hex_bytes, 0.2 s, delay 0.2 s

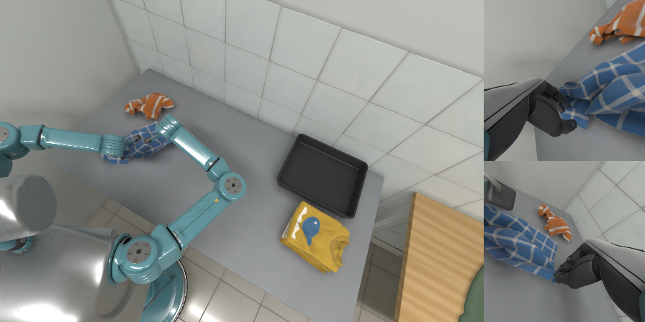R -234 790 535, 0 100 0, -26 0 96, 0, tips 13 41 124, 21 44 123, 4 49 125. L -466 856 471, 0 100 0, 82 0 -57, 27, tips 15 -26 124, 21 -68 125, 4 -68 125. Base. Camera 1692, 6 88 47, 100 -7 0

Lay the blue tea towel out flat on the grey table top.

800800800800800800FFB8008008008008008008008008007F27FD87F7F28096A2B96800800800800800800800800800800800800
